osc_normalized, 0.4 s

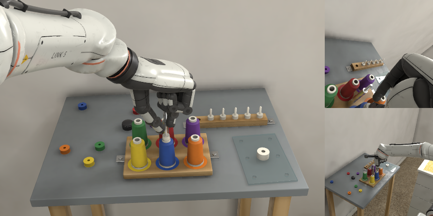R 602 -166 129, 4 -10 -99, 63 -77 10, 0, tips 23 53 176, 23 80 178, 9 64 89, -14 62 79, -32 60 72. Camera -87 -207 627, 83 6 -55, 4 -100 -5

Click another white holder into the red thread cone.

[0.262, -0.173, 0.265, 0.012, -0.001, 0.207, 0.94, -0.007, -0.014, 0.005, 0.000, 0.022, 0.000, 0.001, -0.015, 0.059, 0.002, -0.020, 0.063, 0.004, -0.020, 0.039]
